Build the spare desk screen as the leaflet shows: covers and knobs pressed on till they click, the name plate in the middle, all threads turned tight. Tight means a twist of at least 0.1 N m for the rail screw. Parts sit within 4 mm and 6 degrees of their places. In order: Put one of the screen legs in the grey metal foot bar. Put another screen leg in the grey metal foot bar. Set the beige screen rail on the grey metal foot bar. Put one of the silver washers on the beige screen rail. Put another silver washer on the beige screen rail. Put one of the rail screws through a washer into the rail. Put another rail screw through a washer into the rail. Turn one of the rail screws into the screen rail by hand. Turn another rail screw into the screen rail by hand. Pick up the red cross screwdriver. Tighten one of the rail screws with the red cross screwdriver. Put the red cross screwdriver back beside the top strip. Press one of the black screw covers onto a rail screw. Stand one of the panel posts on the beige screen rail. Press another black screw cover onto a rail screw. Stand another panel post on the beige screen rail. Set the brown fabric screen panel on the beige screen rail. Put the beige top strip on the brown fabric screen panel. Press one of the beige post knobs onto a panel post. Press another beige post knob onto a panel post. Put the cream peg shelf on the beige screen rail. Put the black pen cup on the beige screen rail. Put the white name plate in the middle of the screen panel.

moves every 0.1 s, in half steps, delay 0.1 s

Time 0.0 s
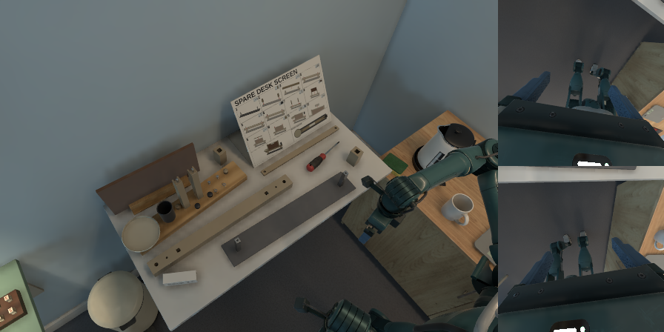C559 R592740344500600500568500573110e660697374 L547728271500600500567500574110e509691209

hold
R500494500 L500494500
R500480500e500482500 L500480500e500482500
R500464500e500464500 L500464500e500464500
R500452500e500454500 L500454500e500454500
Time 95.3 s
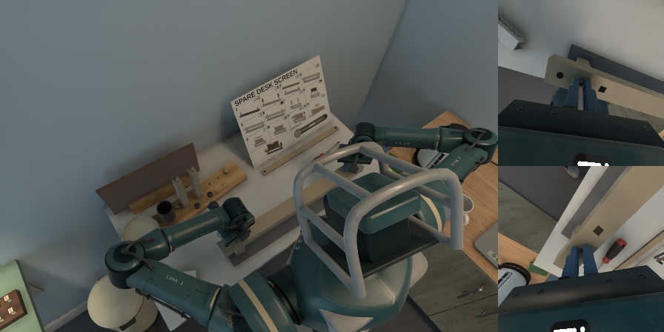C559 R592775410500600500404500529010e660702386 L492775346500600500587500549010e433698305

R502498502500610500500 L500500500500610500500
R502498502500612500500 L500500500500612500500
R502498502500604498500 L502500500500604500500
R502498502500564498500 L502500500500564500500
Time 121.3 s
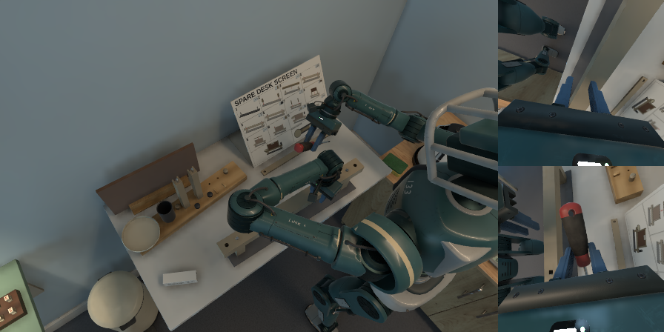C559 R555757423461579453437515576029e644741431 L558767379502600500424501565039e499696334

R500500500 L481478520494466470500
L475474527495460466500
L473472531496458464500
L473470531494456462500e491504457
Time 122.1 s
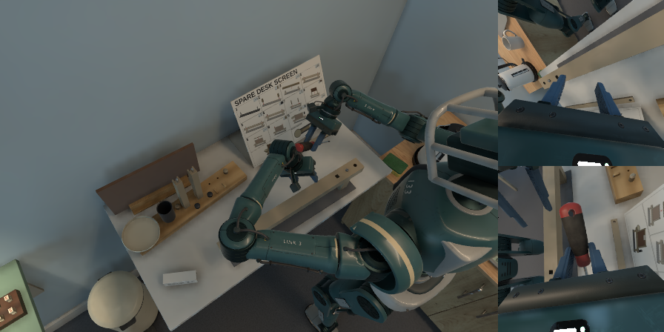C559 R555757423461579453437515576029e644741431 L548756391549587508413549510056e495700316

L470468534494456464500
L469466536494454462500
L469466536494454462500
L467468536494456462500
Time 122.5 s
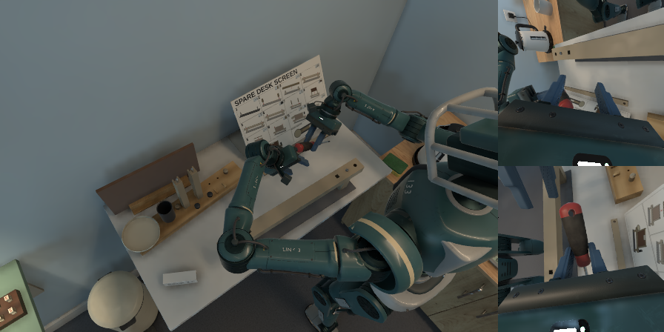C559 R555757423461579453437515576029e644741431 L541748399566571524432570481056e495703311

L467468538496456462500
L475476537495458466500
L487484538496464470500
L506498530498480483500
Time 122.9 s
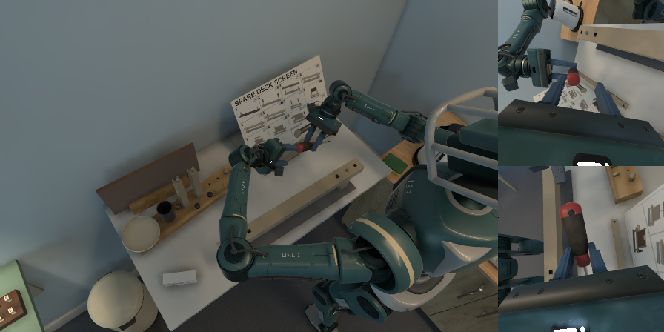C559 R555757423461579453437515576029e644741431 L536742407572554544462584460056e495705308

L516510520
L514510509500498500500
hold
hold
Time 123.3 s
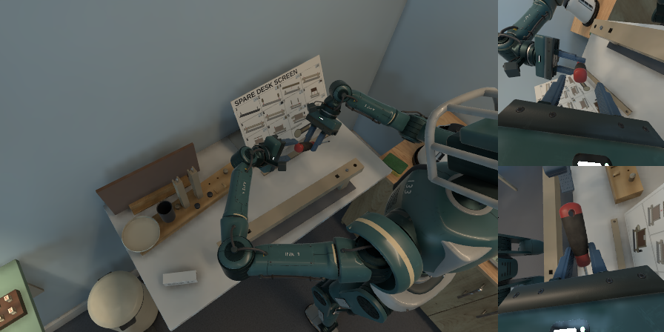C559 R555757423461579453437515576029e644741431 L538744411572550549469585458056e495707310

hold
L507504504
L516508510500500502500
L529516519e501496525
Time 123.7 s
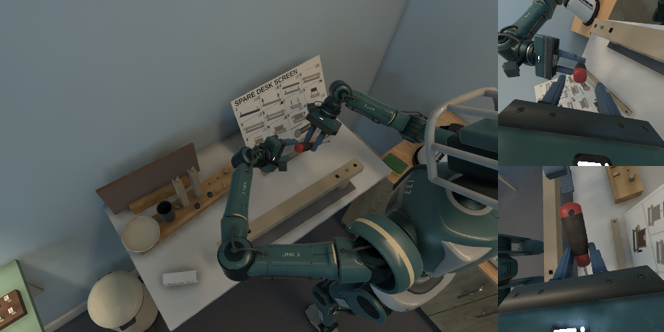C559 R555757423461579453437515576029e644741431 L539744411571550549469585457056e495707311

L537522527500498502500e502500529
L540526530
L539528527
L530522521
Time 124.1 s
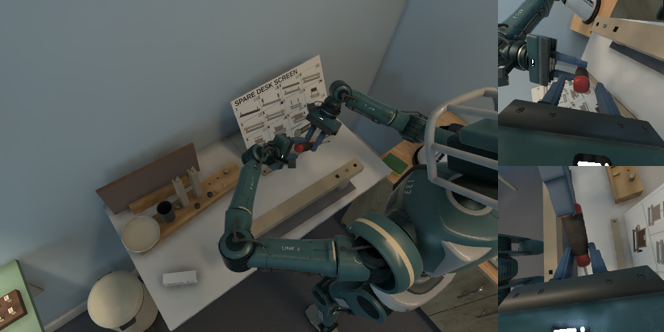C559 R555757423461579453437515576029e644741431 L547749417570551549468585457056e496708318

L520514513
L509506506
hold
hold
